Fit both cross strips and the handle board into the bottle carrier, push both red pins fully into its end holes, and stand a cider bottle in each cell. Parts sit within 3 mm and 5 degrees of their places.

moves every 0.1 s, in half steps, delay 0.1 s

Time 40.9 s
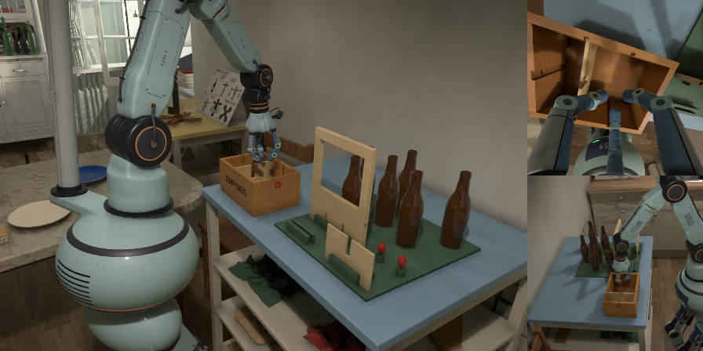C523 R506610548512599502528498404025t500479646i518510646m482510646e454488506

R536490382506544481500
R536492380507546484500
R541494380508546486500
R544496384509542491500
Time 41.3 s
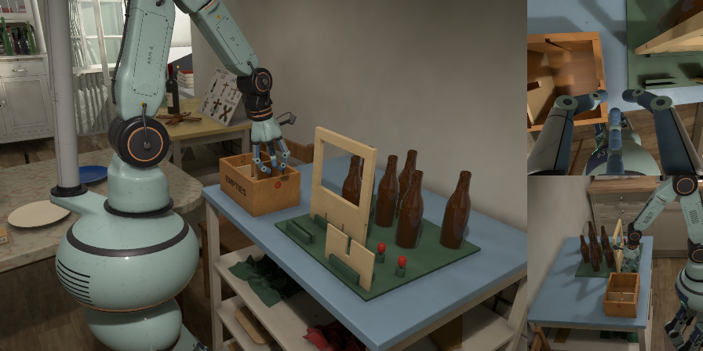C523 R514608521525597502494504400025t500479646i518510646m482510646e447483495

R550498384507540494500
R555504387508540497500
R559508388508540501500
R565510389508540506500
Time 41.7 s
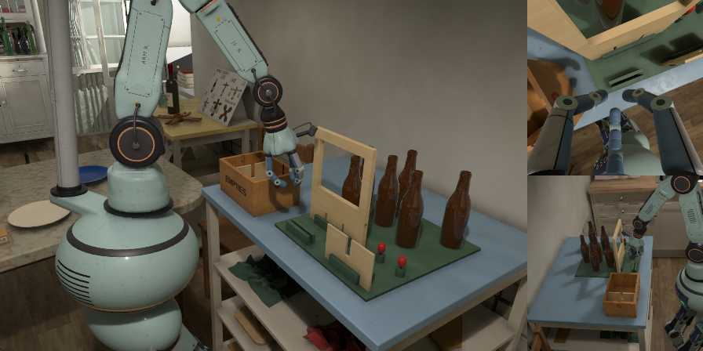C523 R525608496528596501464512408025t500479646i518510646m482510646e449483491

R569512391508538510500
R571514392508538512500
R571512392506538516500
R570510393504536520500
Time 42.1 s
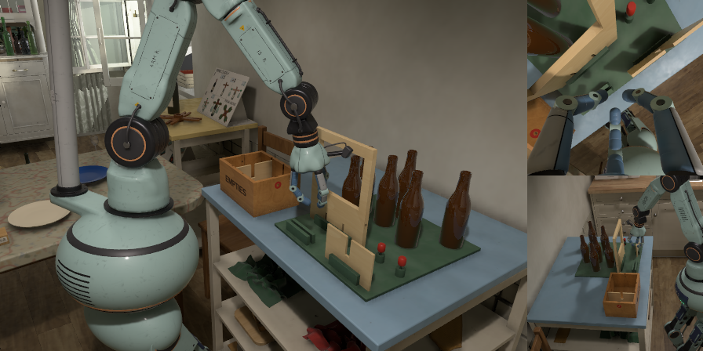C523 R540611472520598501437514423025t500479646i518510646m482510646e465487485

R570512398502534521500
R568516403500534520500
R554520419501528518500
R535520446499518513500
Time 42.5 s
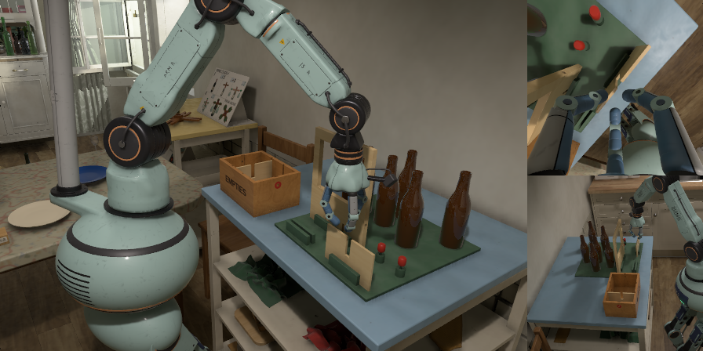C523 R554613450504600501418504442025t500479646i518510646m482510646e484497474

R519516471498510505500
R509510491499504502500
R503506499
hold
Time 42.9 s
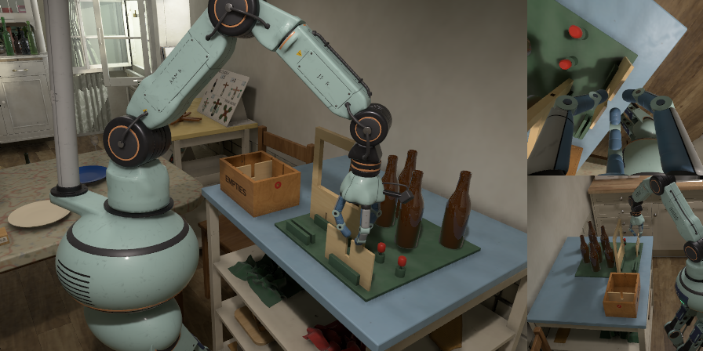C523 R558616445500600500415500448025t500479646i518510646m482510646e492504469

hold
hold
R497504501
R498510499
R498518499
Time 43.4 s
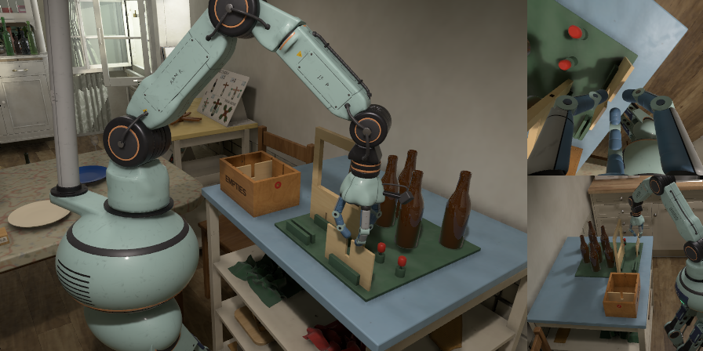C523 R558617445500600500415500448025t500479646i518510646m482510646e492504469

R498526499
R500530500
R500528500
R500520500
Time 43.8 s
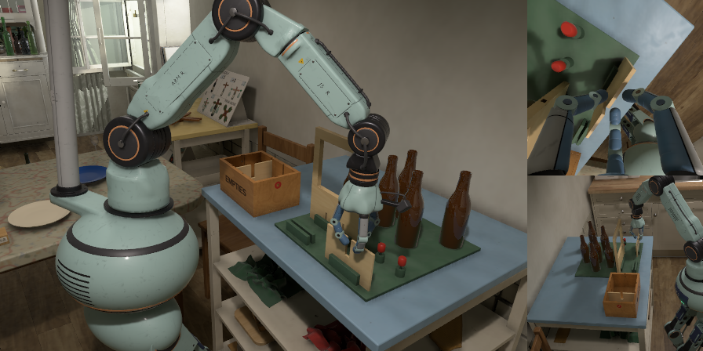C523 R557622445500600500415500448025t500479646i518510646m482510646e494506469

R500512500
hold
hold
R500500500t500504500i496498500m504498500
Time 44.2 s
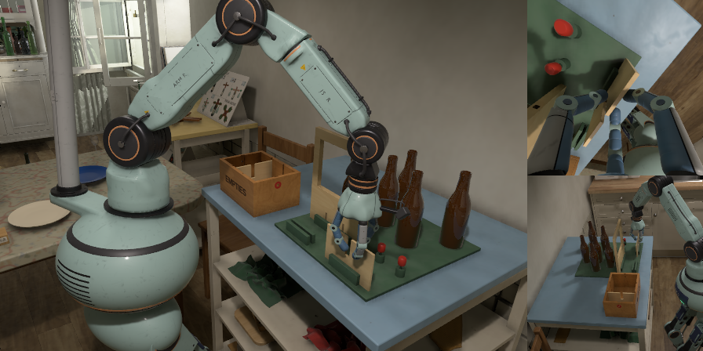C523 R557625445500600500415500448025t500479646i518510646m482510646e496507468

hold
Rt500504500i496498500m504498500
Rt500504500i496497500m504497500
Rt500504500i496497500m504497500
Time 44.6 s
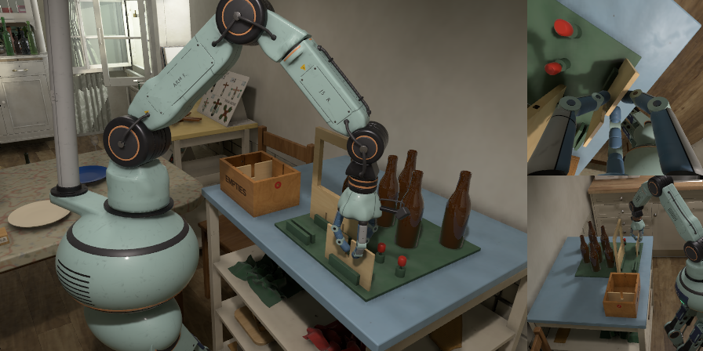C523 R557625445500600500415500448017t500484646i514508647m486508647e495507468

Rt500504500i496497500m504497500
Rt500505500i495497500m505498500
Rt500499500i495497500m501500500
Ri495497500
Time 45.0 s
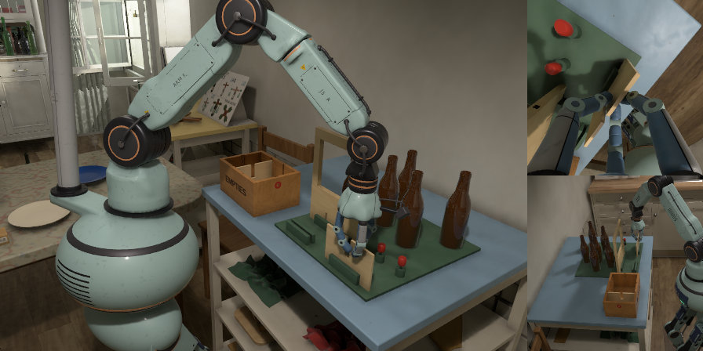C523 R557625445500600500415500448008t500487647i510506647m490507647e495507468

Ri494496499
Rt500514494i486491490m515491491
Rt500525486i474484477m528483479
Rt500532479i468480465m534480467
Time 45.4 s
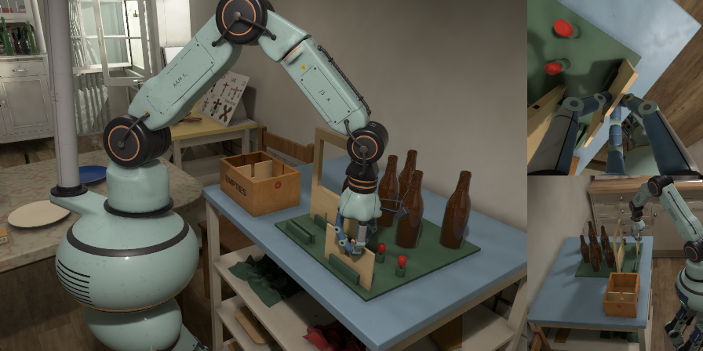C523 R557625445500600500415500448002t500487646i505504646m493505645e495507468

hold
Ri469480467m532481469
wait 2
R500494500
R500486500
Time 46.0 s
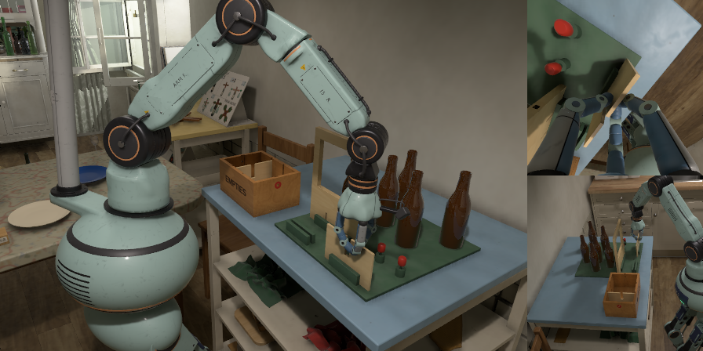C523 R557625445500600500415500448000t500489646i504504646m494504645e495507468

R500474500
R497464501
R491454509500496500500
R481446522500490500500
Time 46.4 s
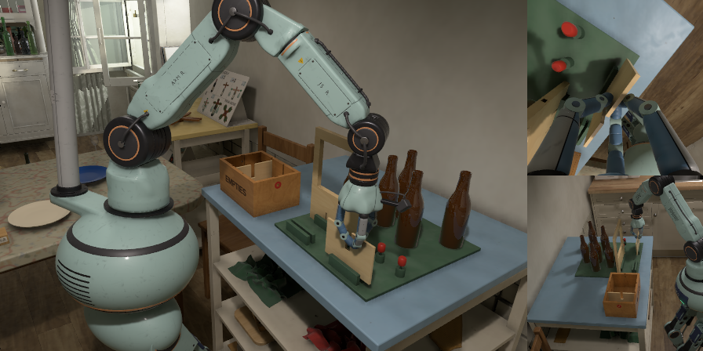C523 R557620445500600500415500448000t500489646i504504646m494504645e493505469

R465444543500482500500
R450446563500474500500
R439452578500468500500
R436454589500464500500
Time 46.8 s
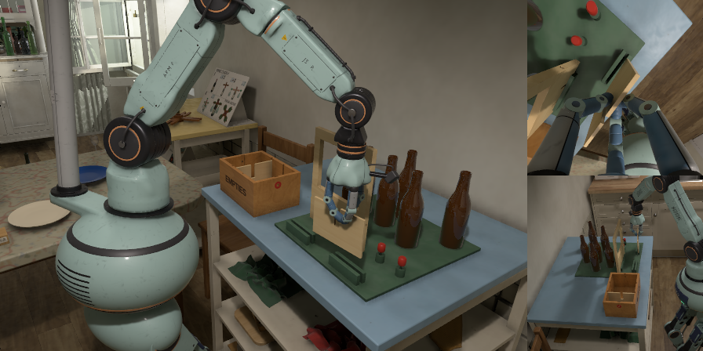C523 R550608454501600500422501437000t500489646i504504646m494504645e482496476

R435456596500462500500
R438460599499460502500
R442464603499458502500
R448468606501456503500
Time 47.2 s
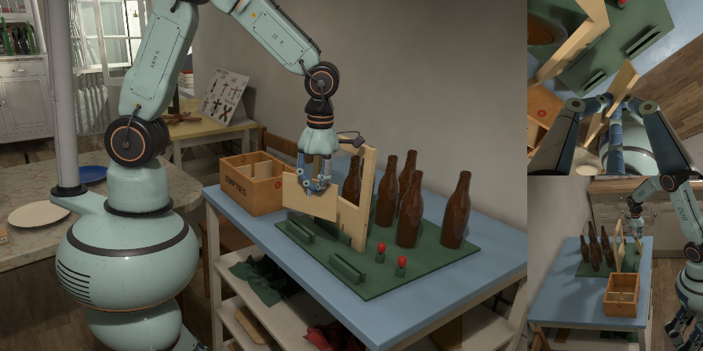C523 R536599474502600499444500417000t500489646i504504646m494504645e464487485

R451474609501456503500
R455480614502454501500
R460488618502450501500
R463494621503448503500
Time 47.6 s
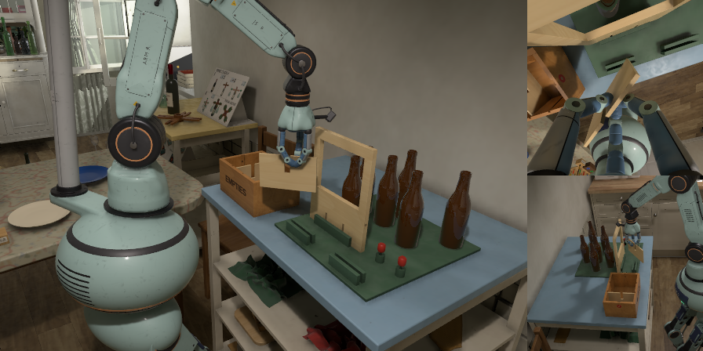C523 R525593498502600498474499403000t500489646i504504646m494504645e451484490

R465498620503448503500
R469500622501446503500
R470502620501444503500
R471504618503446503500
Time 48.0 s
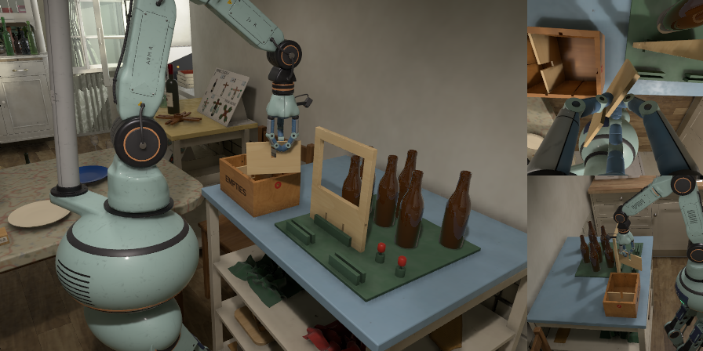C523 R517592524501600498514498401000t500489646i504504646m494504645e449484494

R476506601503454503500
R483508576504464502500
R489512550504474502500
R494514528502486501500
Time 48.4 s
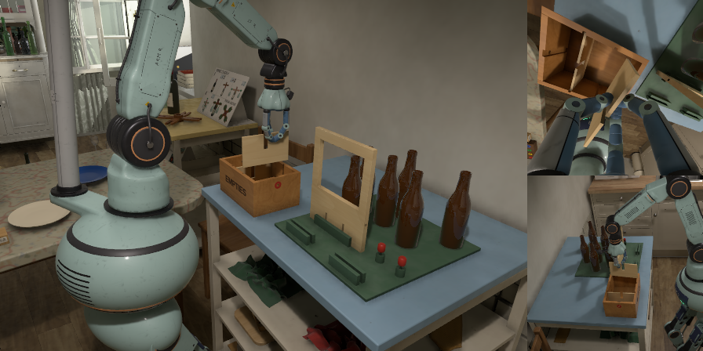C523 R511593546500600499548499412000t500489646i504504646m494504645e453486501

R497512512
R499508502
R501504498502500501500
hold
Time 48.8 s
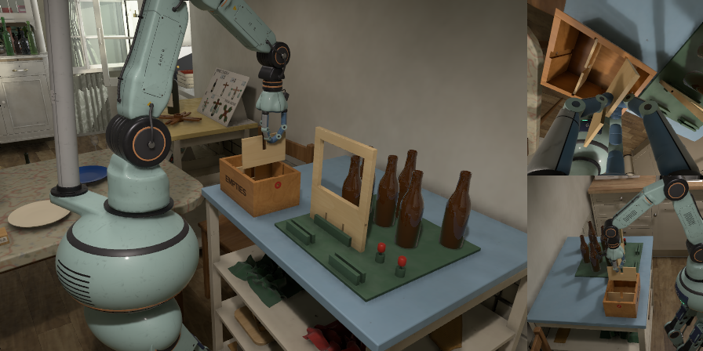C523 R510595550500600499553499415000t500489646i504504646m494504645e454487503

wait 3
R500500500
hold
hold
R500502500
R499504502
R501508503
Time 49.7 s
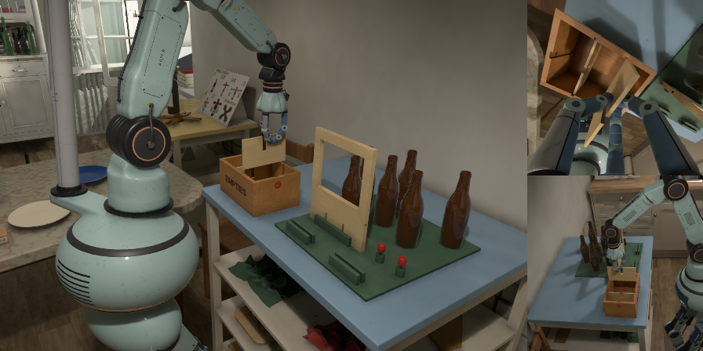C523 R510596550500600500553500415000t500489646i504504646m494504645e454487503

R502510501499500502500
R502510501
R502510501
R500510500
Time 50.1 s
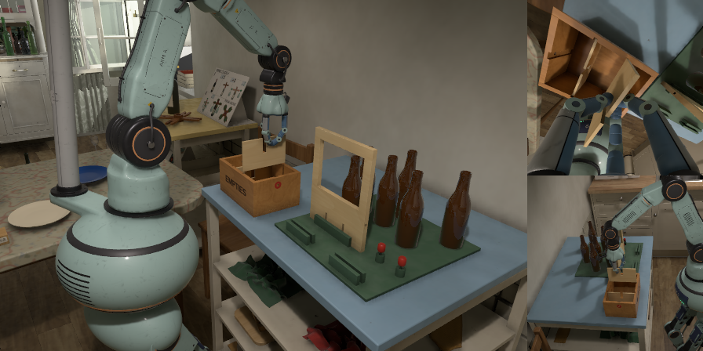C523 R511598550499600500553500415000t500489646i504504646m494504645e456488504

R500510500
R500510500
R500510500
R500508500
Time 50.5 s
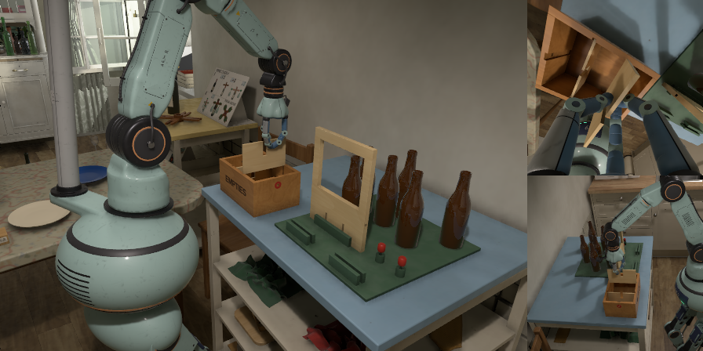C523 R511600550499600500553500415000t500489646i504504646m494504645e457488505

hold
hold
R500500500
R500508500
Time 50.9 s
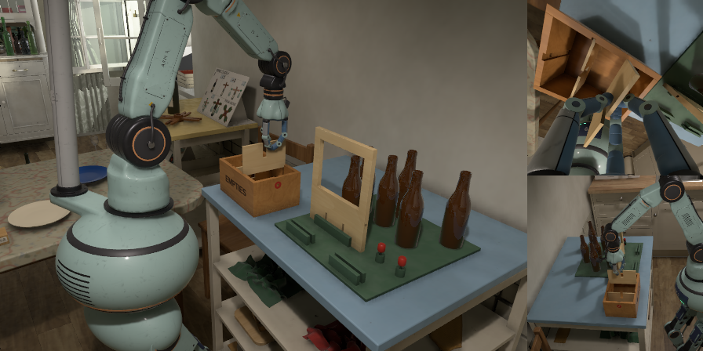C523 R511601550499600500553500415000t500489646i504504646m494504645e457488506

R500518500
R500534500499500502500
R500548500
R500556500
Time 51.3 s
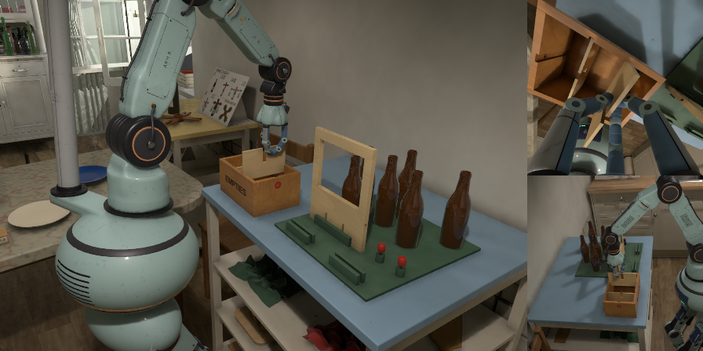C523 R511607550498600499553500415000t500489646i504504646m494504645e459490507

R500556500
R498556499
R500552500
R500544500
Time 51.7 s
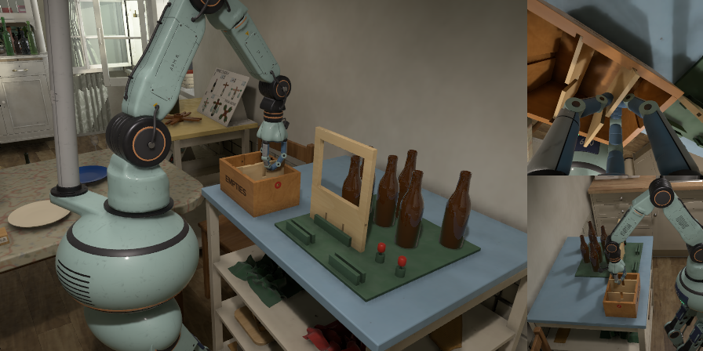C523 R511620550498600499553500415000t500489646i504504646m494504645e465494512

R500532500
R500518500
R500508500
hold
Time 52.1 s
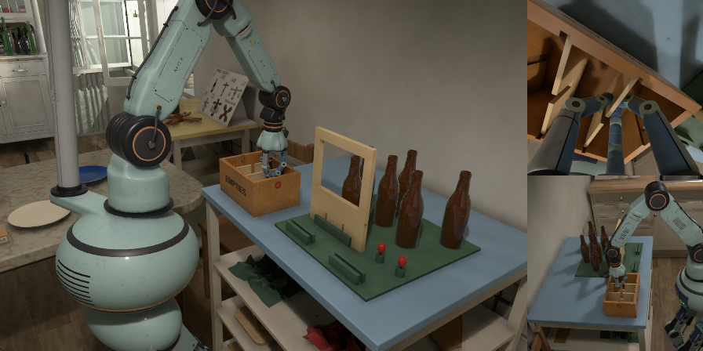C523 R511626550498600499553500415000t500489646i504504645m494504645e469497516

hold
R500500500
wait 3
Rt500519489i479487482m521487483
Rt500503499i496497498m504497498
Rt500498500i502501500m498501500
Rt500496500i504501500m496502500
Rt500495500i508503500m494502500
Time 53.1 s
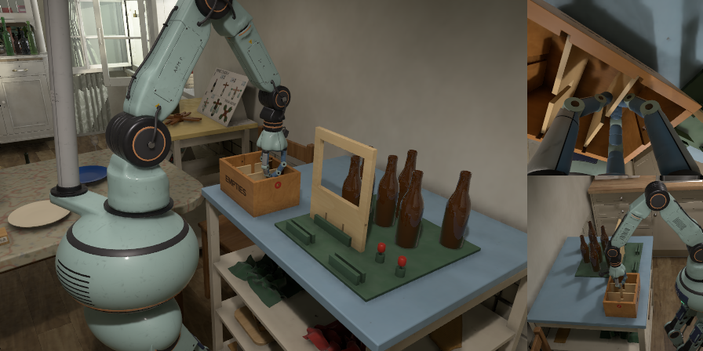C523 R511626550498600499553500415005t500486647i506506646m493506645e468497516

Rt500495500i509503500m494502501
Rt500498500m495502501
Rt500501500m497501501
Ri501500501
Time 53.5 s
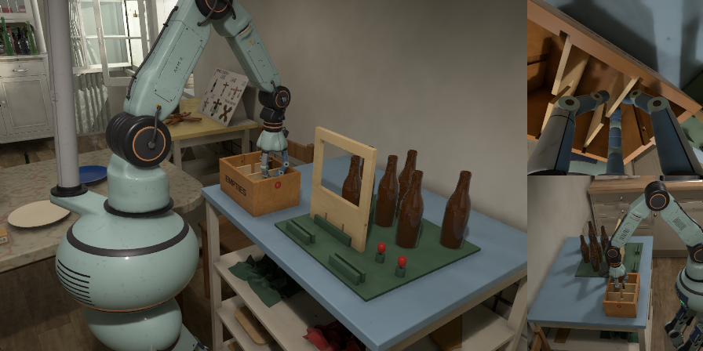C523 R511626550498600499553500415018t500482646i514509646m487508646e469497516

Rt500501500
hold
hold
R500492500
R500482500
